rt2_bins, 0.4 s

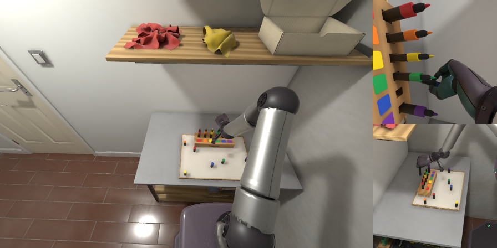R 671 -72 126, 46 -50 -74, 81 57 13, 4, tips 16 33 123, 16 59 124, 7 45 63, -10 43 56, -22 42 51. Base. Camera 21 156 869, 65 2 -76, 3 -100 0

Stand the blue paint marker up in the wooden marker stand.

0 106 129 149 85 101 214 255 128 128 128 128 128 128 128 128 128 128 128 128 128 128 128 128 128 128
